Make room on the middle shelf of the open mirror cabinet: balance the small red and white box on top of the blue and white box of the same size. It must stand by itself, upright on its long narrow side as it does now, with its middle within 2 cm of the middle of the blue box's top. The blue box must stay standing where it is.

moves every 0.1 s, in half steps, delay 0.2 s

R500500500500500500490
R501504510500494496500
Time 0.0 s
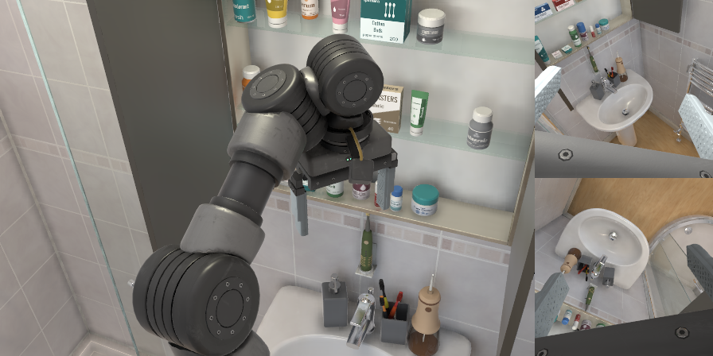C539 R518640404500600500406500465110e475618353 L392635380584534543531536412110e303665332

R503508530500484488500
R505516553499470478500
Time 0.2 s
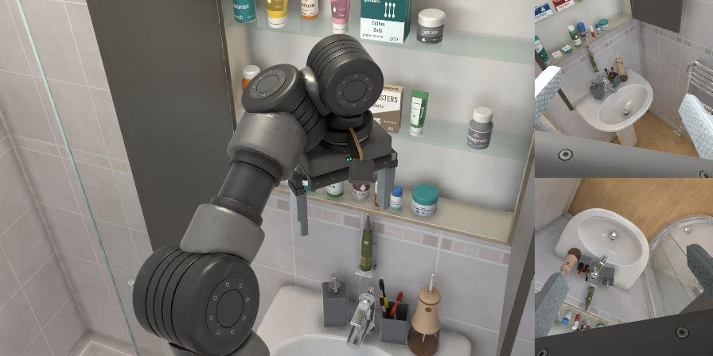C539 R518640404501600500407501464110e475618353 L392635380584534543531536412110e304665332

R506522574498460468500
R506524586499454464500e491510534
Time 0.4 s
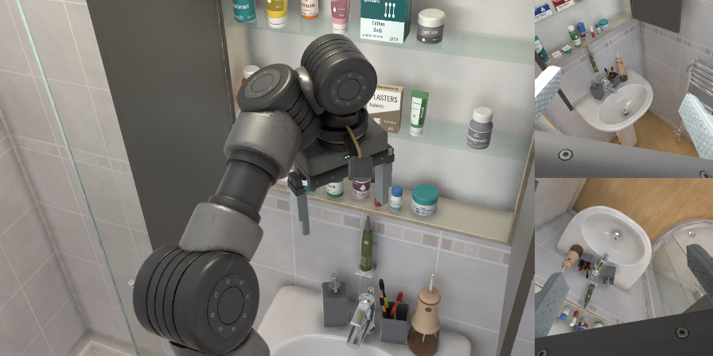C539 R518641407505600500409505458110e475618354 L392635380584534543531536412110e303665332

R507524591500450462500e492510540
R507524591500450462500
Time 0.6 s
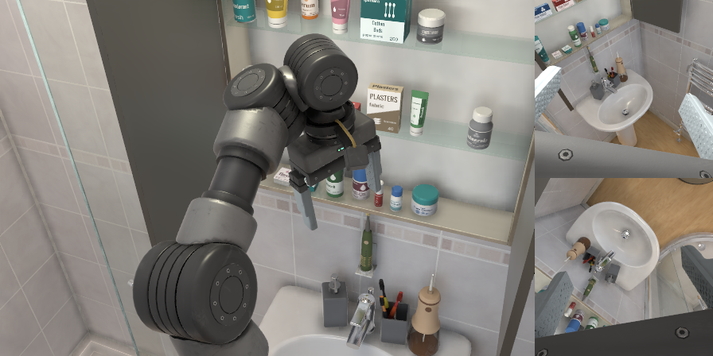C539 R519643415517599501418515445100e475619357 L392635380584534543531536412110e303665332

R508524590500450462500
R509520588500450462500e506498499
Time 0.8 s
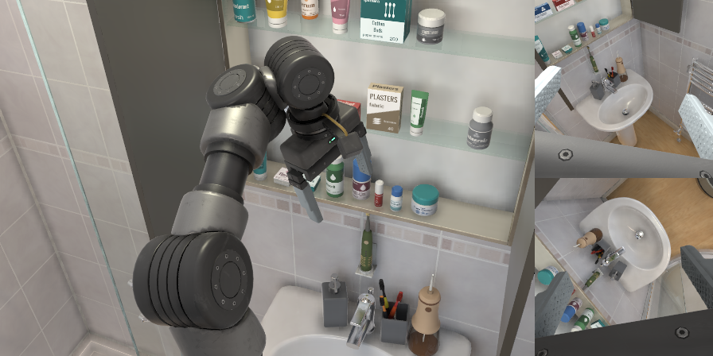C539 R519645422526597504427522435100e474620361 L391635381584534543531536412110e303665332

R508520590500450462500e495500492
R503520591503450462500e485504498
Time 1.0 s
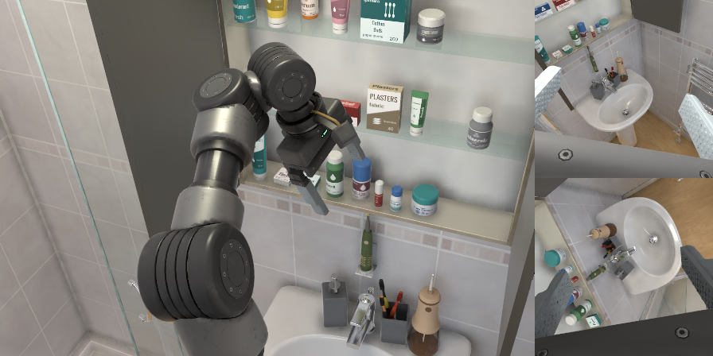C539 R520648433539591510447531421100e474620363 L391635381584534543531536412110e303665332

R499522593503450462500e481508507
R499522596500448462500e474512515
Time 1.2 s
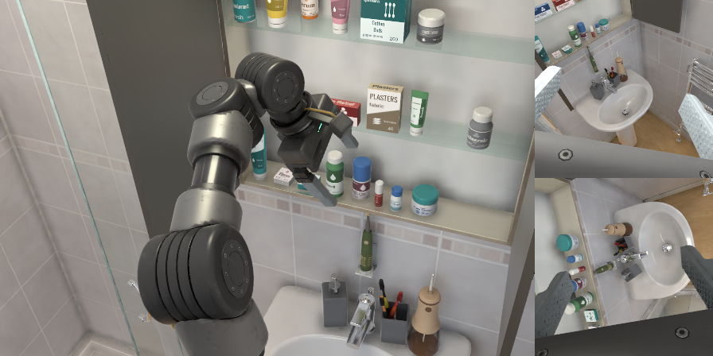C539 R521650442549586517466536413100e474621363 L392635380584534543531536412110e303665332

R500522599500448462500e465518523
R501522597500448462500e461522525
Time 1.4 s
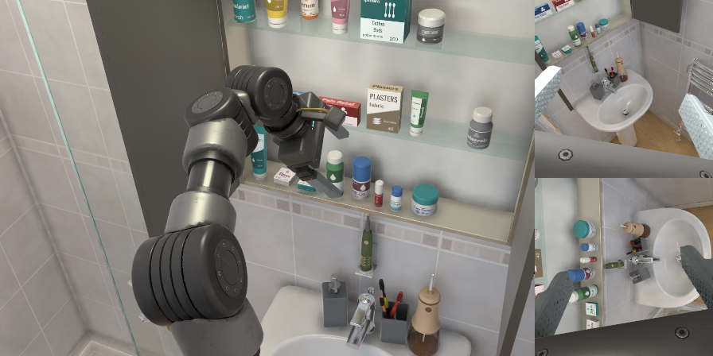C539 R521652451556579526486540409100e472622364 L392635380584534543531536412110e303665332

R500522594502448463500e468522529
R499520593502450463500e480520532
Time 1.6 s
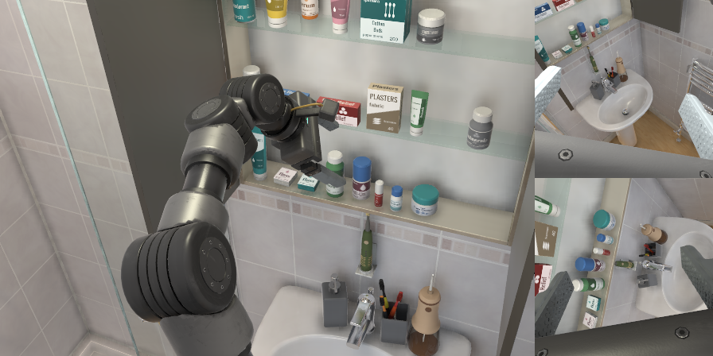C539 R521655461560571536507539408100e469623367 L391635381584534543531536412110e303665332

R499520593500450462500e485522535
R499520593500450462500e489522540
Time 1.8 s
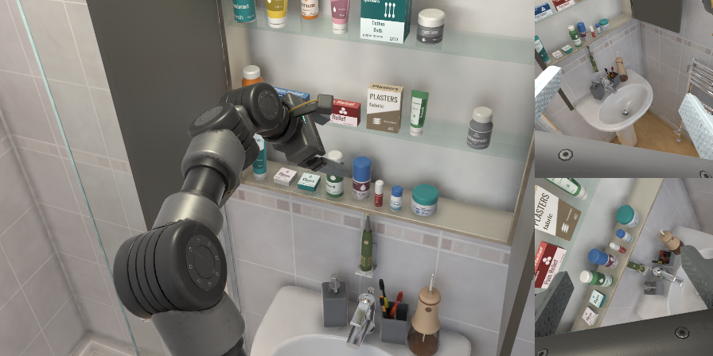C539 R521657471562564546528537411100e465626370 L391635381584534543531536412110e303665332

R500522594500448462500e492524544
R500524594500448462500e496528549
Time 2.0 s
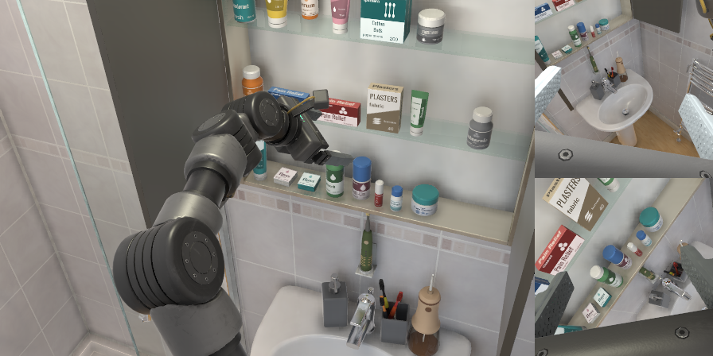C539 R520659480561556556547532418100e464628374 L391635380584534543531536412110e303665332

R501524593500450462500e505526553
R506526589502450463500e518522554
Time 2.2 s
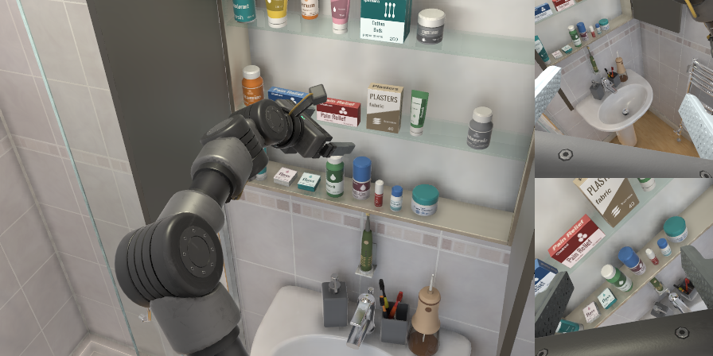C539 R520661489557549567565524428100e463630378 L391635380584534543531536412110e303665332

R509526583500452465500e532518555
R513526569501462472500
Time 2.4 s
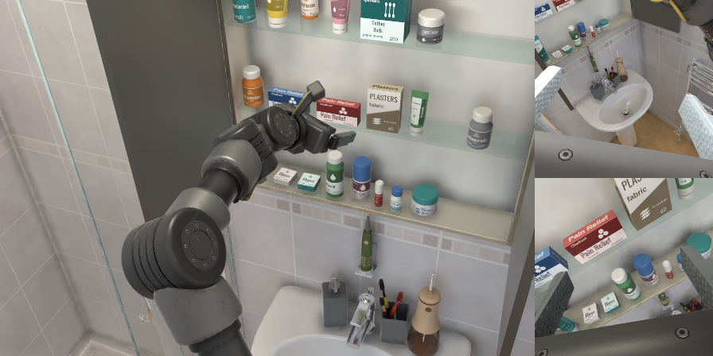C539 R520664499550542576578514440100e463633384 L391635381584534543531536412110e303665332

R516522554502476482500
R512516533
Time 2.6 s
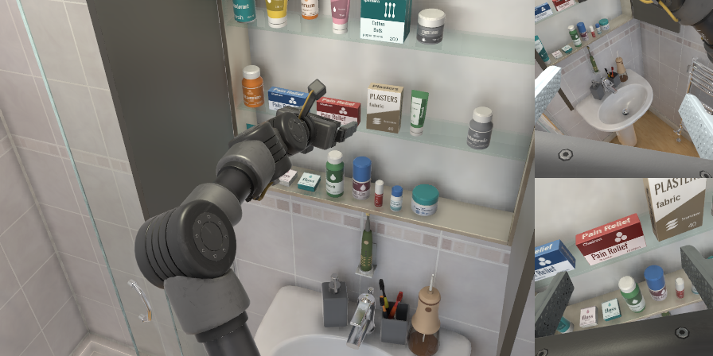C539 R521667507542537583588504453100e466635389 L391635381584534543531536412110e303665332

R505504515501496498500
hold
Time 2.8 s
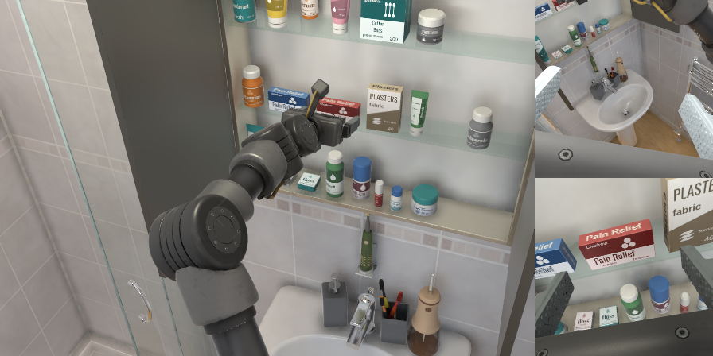C539 R523669512538534586591500459100e469637394 L392635381584534543531536412110e303665332

hold
R500498496
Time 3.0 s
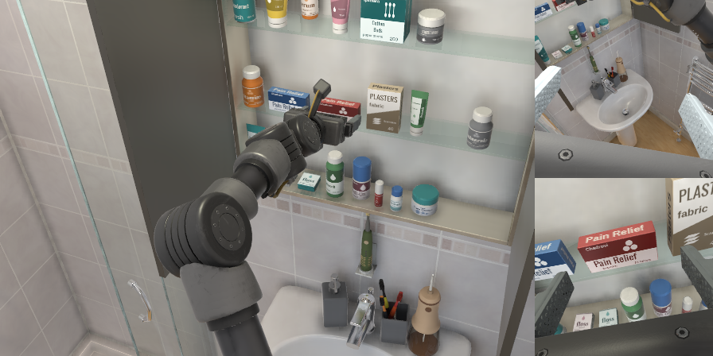C539 R523670513538534586591500460100e470638396 L392635381584534543531536412110e303665332

R502502504
R504514524
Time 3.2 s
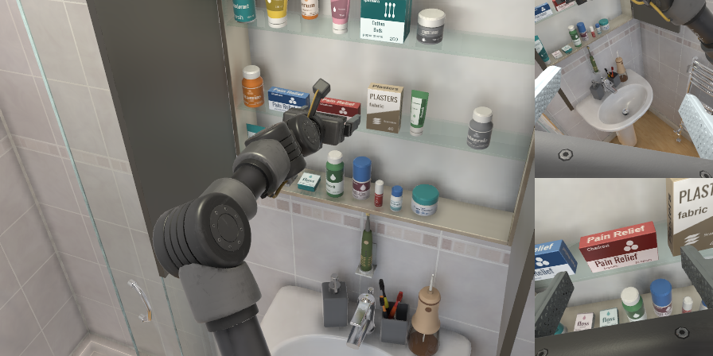C539 R523669513538534586592500460100e471638396 L391635380584534543531536412110e303665332

R508526545e501536543
R513532555500502500500
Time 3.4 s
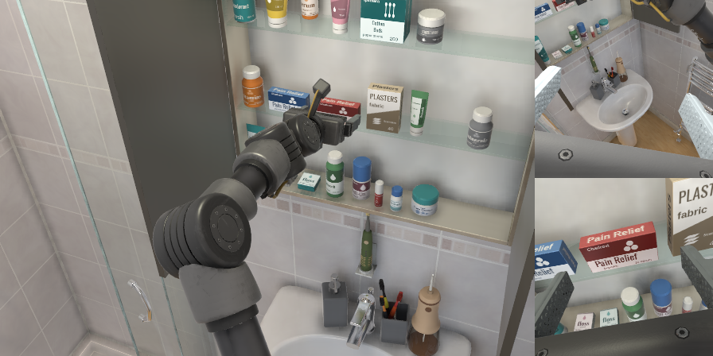C539 R523669513538534586592500460100e471638396 L391635380584534543531536412110e303665332

R515530556
R518522547
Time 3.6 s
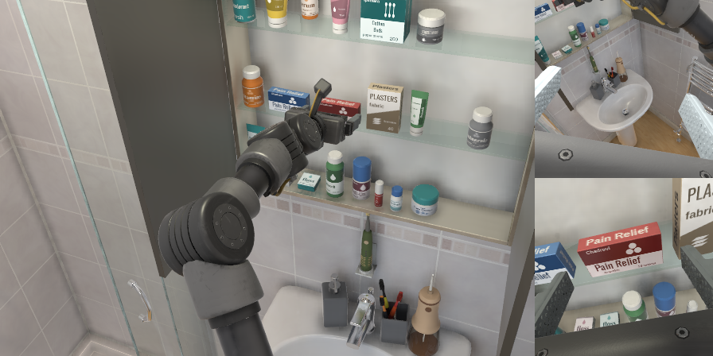C539 R524672518538534586591500460100e471641400 L392635380584534543531536412110e303665332

R517516537
R515512526
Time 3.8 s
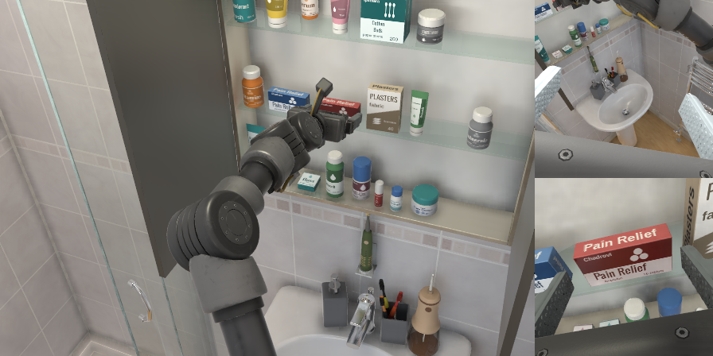C539 R525675524539534586591500459100e473645405 L391635381584534543531536412110e303665332

R512510519
R506506513
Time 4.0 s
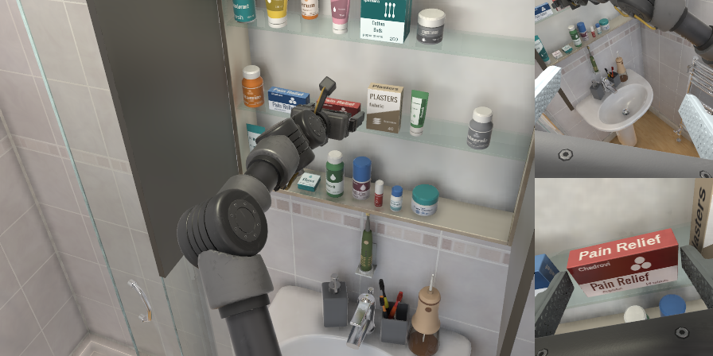C539 R527677528539534586591500459100e475648408 L392635381584534543531536412110e303665332

hold
hold
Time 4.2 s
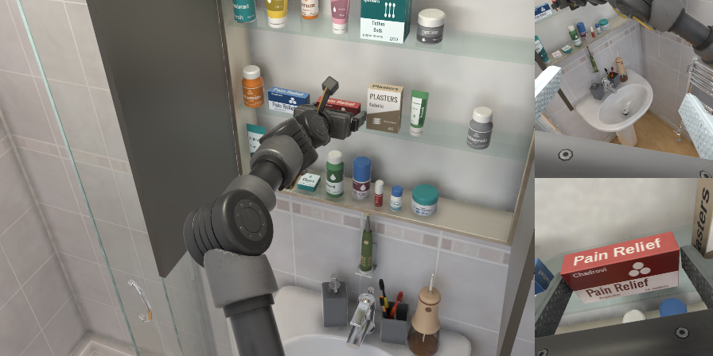C539 R528678529539534586591500459100e477649411 L392635380584534543531536412110e303665332

R499498497500500500486
hold
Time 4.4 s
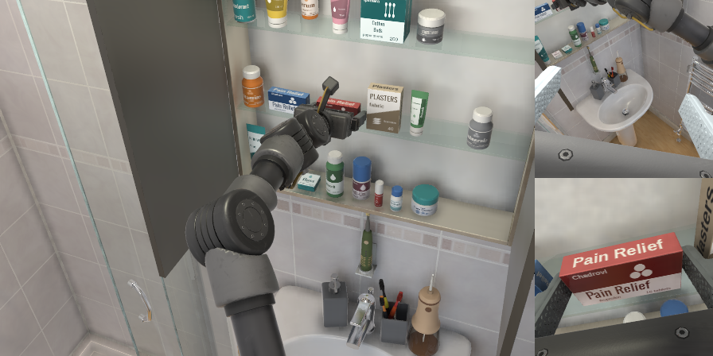C539 R528678530539534586591500459100e478650411 L392635381584534543531536412110e303665332

hold
R500500500
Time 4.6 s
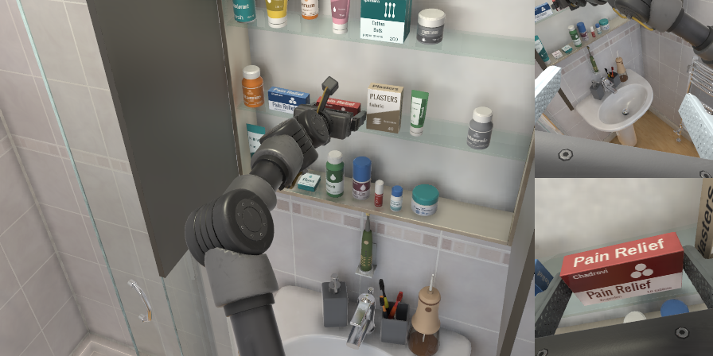C539 R528678530539534586591500459100e478650411 L391635381584534543531536412110e303665332

hold
hold
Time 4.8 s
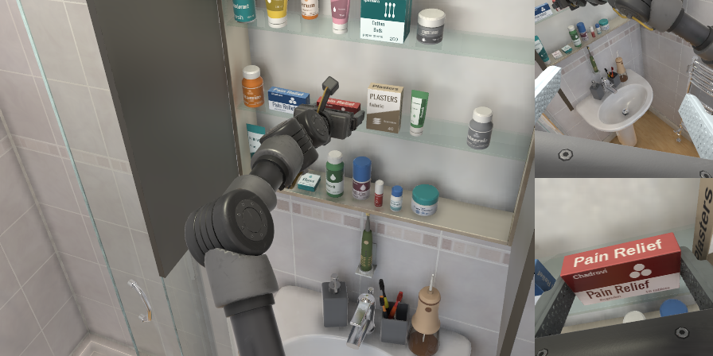C539 R528678529539534586591500459090e478650411 L392635380584534543531536412110e303665332

R500500500500500500495
hold
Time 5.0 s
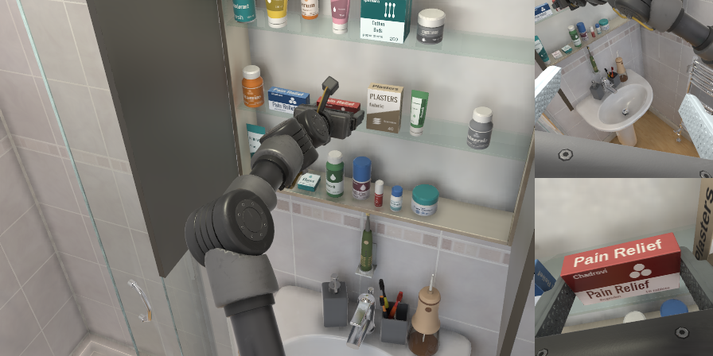C539 R528678530539534586591500459090e477650411 L392635381584534543531536412110e303665332

hold
R500482500
R500462500
R497438501
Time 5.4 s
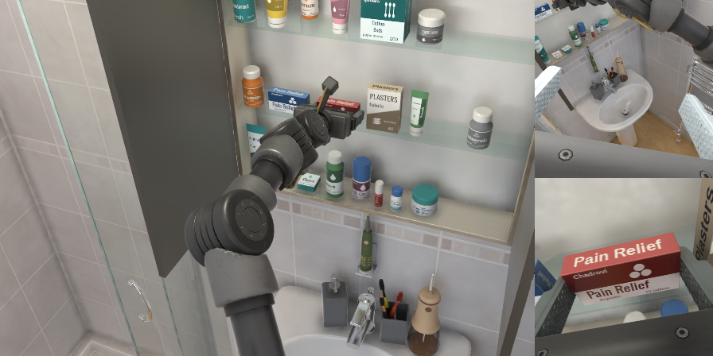C539 R528678530539534586591500459090e477650411 L391635381584534543531536412110e303665332

R489428503
R468434513
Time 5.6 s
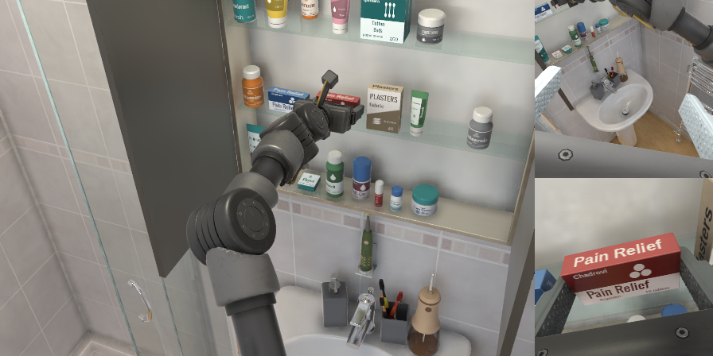C539 R528673530538534586591500459090e478649411 L392635381584534543531536412110e303665332

R448454527500502500500
R432478538500504500500
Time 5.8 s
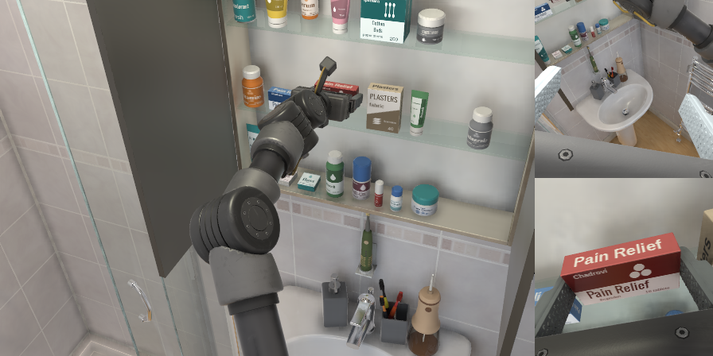C539 R526666530539534586591500459090e480648410 L392635381584534543531536412110e303665332

R424494543500504500500
R423504541501504498500
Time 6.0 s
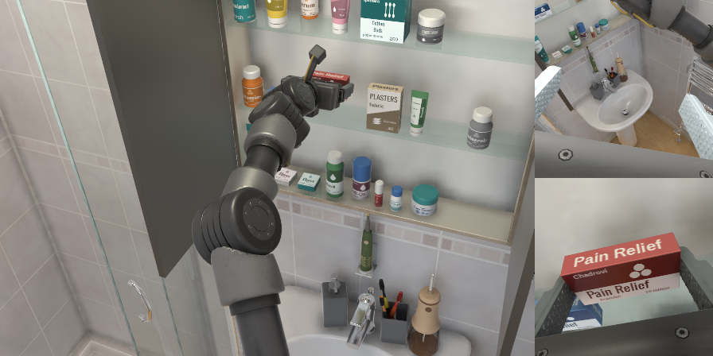C539 R521662533539535585591500458090e480649411 L392635380584534543531536412110e303665332

R427508537501504498500
R443508528
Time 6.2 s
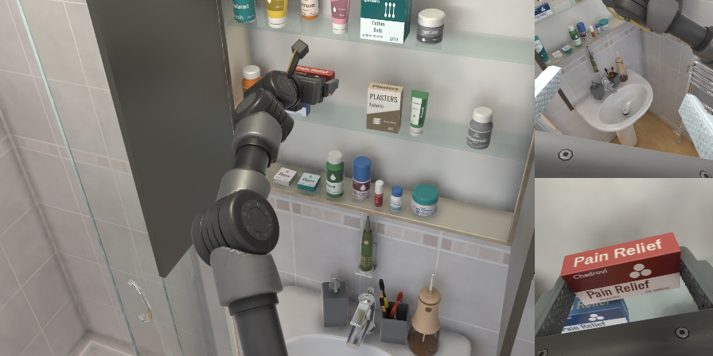C539 R515661536540535585590500457090e479653414 L392635380584534543531536412110e303665332

R460506520
R480504509
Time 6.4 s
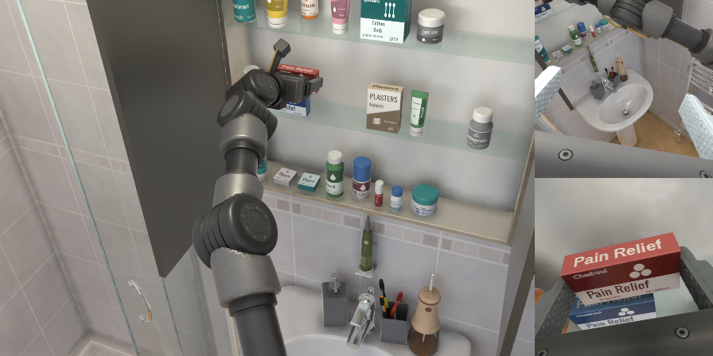C539 R506663541542534584589499455090e479658418 L391635381584534543531536412110e303665332

R493502503
hold
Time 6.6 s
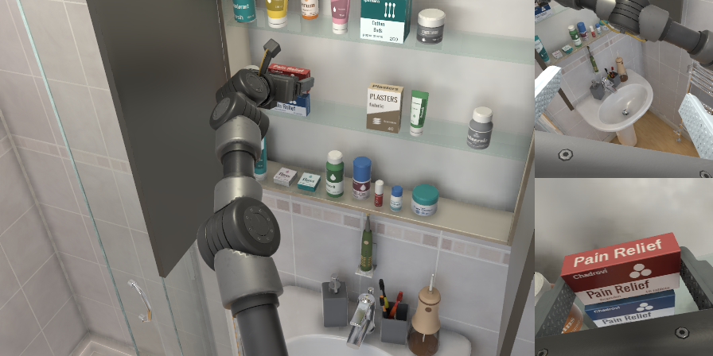C539 R502663543542534584589500455090e479662420 L391635381584534543531536412110e303665332

hold
hold
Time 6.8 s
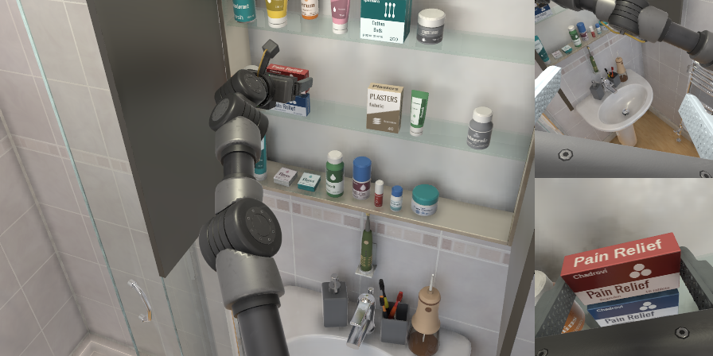C539 R502663543542534584589500455090e480663421 L392635381584534543531536412110e303665332

hold
R500506500
R500512500
R500514500
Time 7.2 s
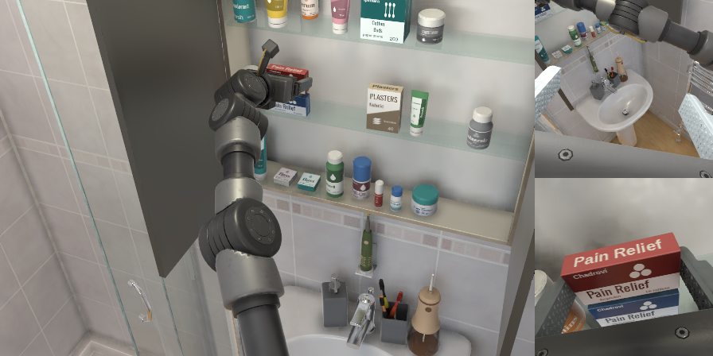C539 R502663543542534584589500455090e480663421 L391635381584534543531536412110e303665332

R501510498
R501504498
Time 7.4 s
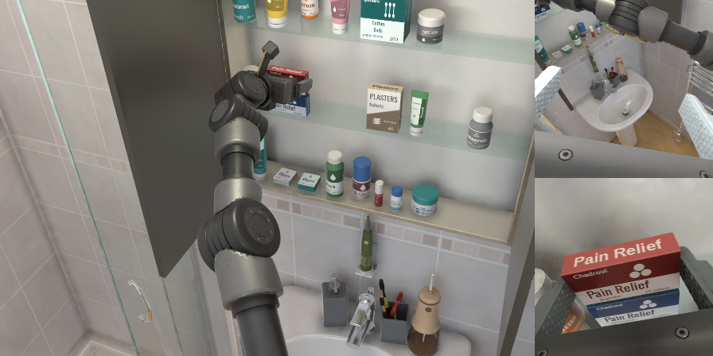C539 R502665543542534584589500455090e479663421 L392635381584534543531536412110e303665332

hold
hold
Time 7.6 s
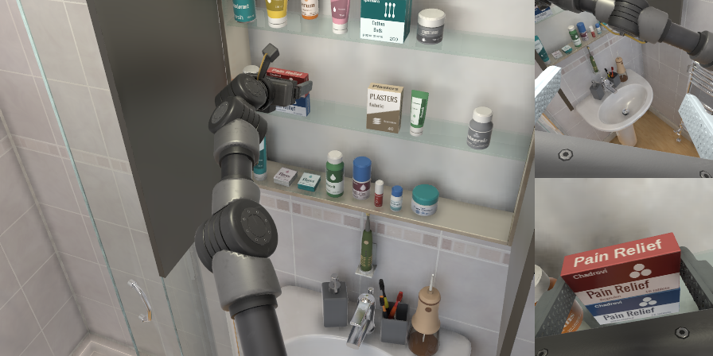C539 R502666543542534584590500455090e478663421 L392635381584534543531536412110e303665332

hold
hold
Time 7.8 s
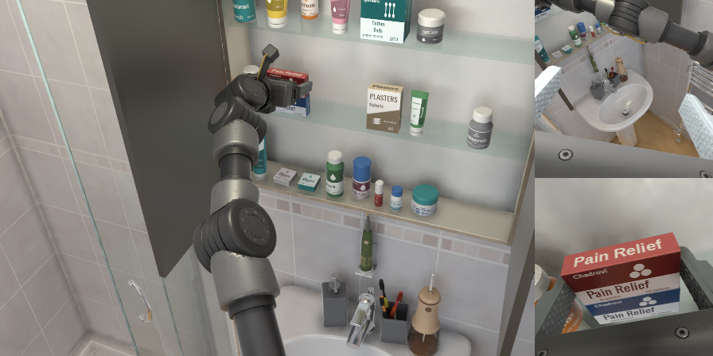C539 R502666543542534584589500455090e478663420 L391635380584534543531536412110e303665332

R502500501500502500510
hold
R500500500500500500500
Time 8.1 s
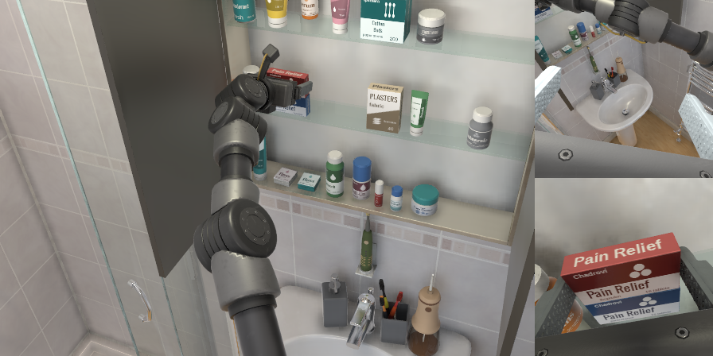C539 R502666543542534584589500455090e478663420 L391635380584534543531536412110e303665332

hold
R498498496
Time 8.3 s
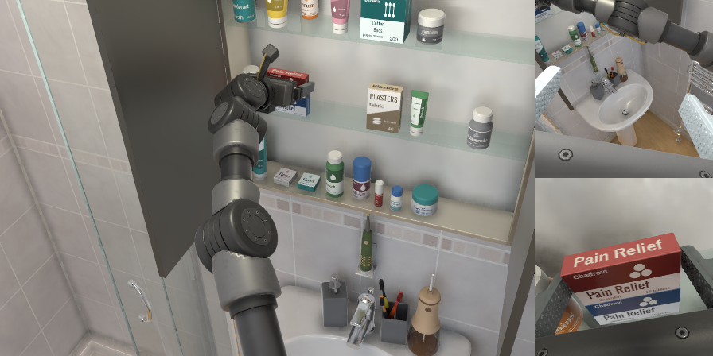C539 R502666543543534584589500455100e478664421 L391635381584534543531536412110e303665332

R493490484
R486480470
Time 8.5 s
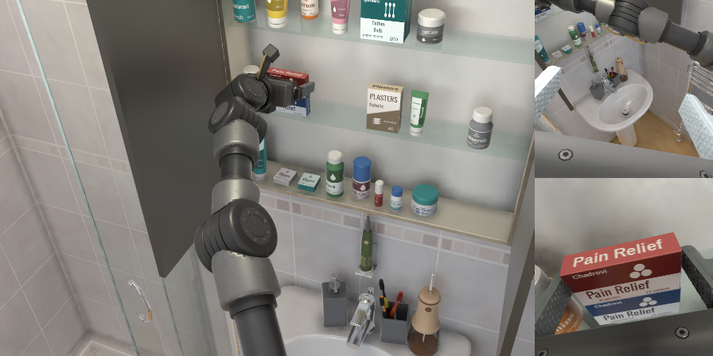C539 R502666543542534584589500455100e478663421 L392635381584534543531536412110e303665332

R474466451499500502500
R467458435495500504500
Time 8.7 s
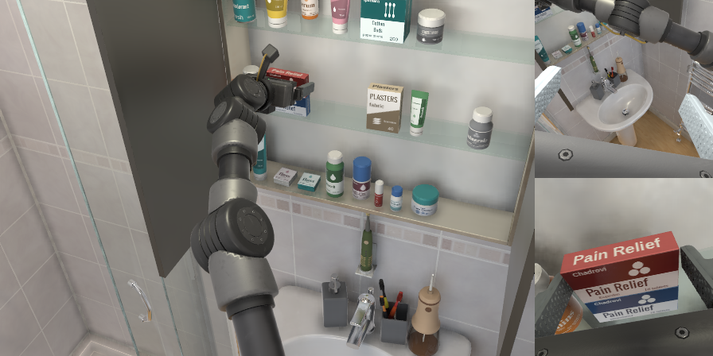C539 R501665541542534584589500455100e477662420 L392635381584534543531536412110e303665332

R462454425492500505500
R463458423490500505500
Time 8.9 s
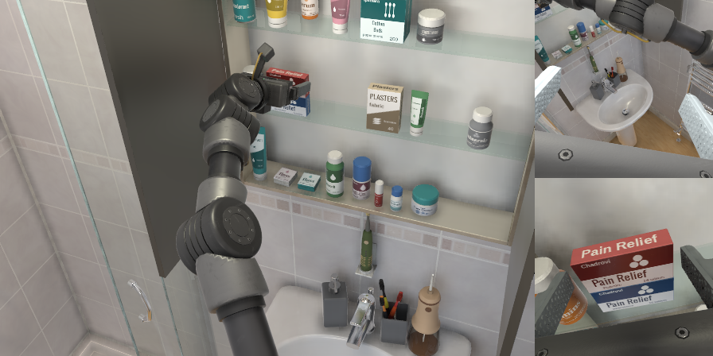C539 R499662536542535584589500455100e472657415 L392635381584534543531536412110e303665332

R468466433491502504500
R477476453491502504500
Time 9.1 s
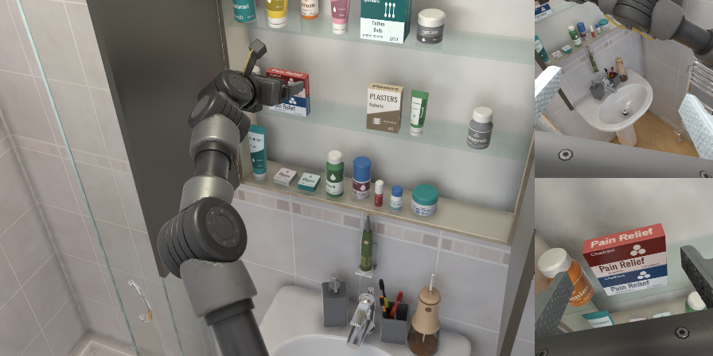C539 R495657529541538583590501455100e468651408 L391635380584534543531536412110e303665332

R487490475
hold
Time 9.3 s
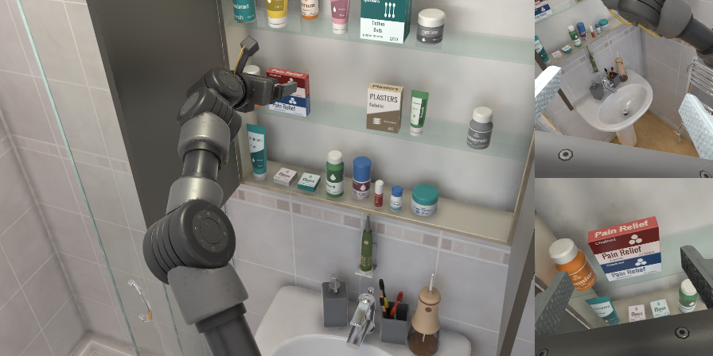C539 R492654522541540582589500455100e464647402 L391635380584534543531536412110e303665332

R502502501
hold
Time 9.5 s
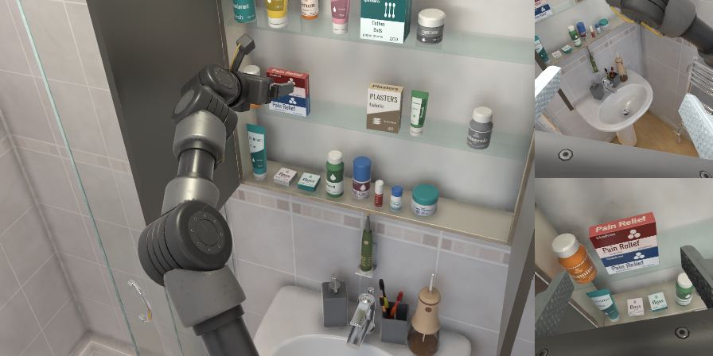C539 R491653520541542581589500455100e463645400 L391635380584534543531536412110e303665332

hold
hold
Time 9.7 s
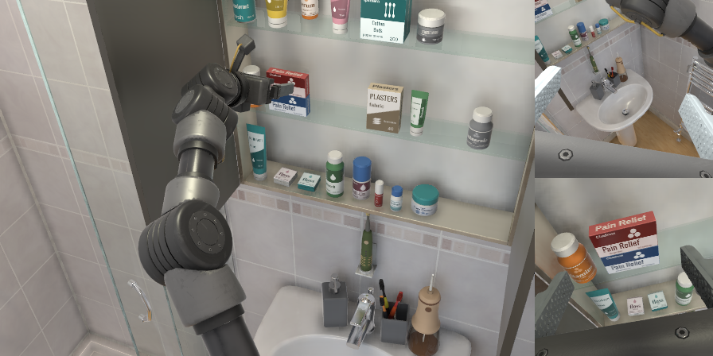C539 R491653520541542581589500455100e463645400 L392635381584534543531536412110e303665332

hold
R498498499
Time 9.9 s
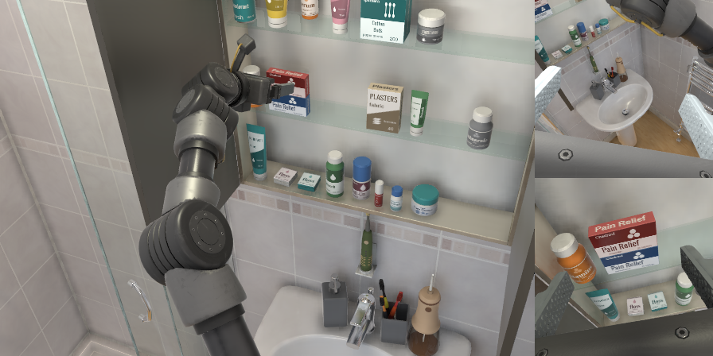C539 R491653520541542581589500455100e464645400 L392635381584534543531536412110e303665332

hold
hold
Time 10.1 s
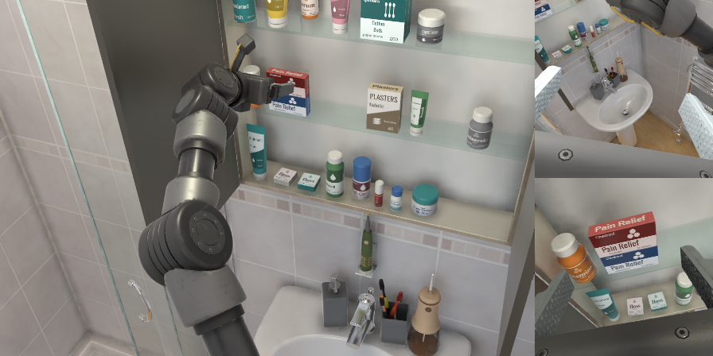C539 R491653520541542581589500455100e464645400 L391635380584534543531536412110e303665332

hold
hold
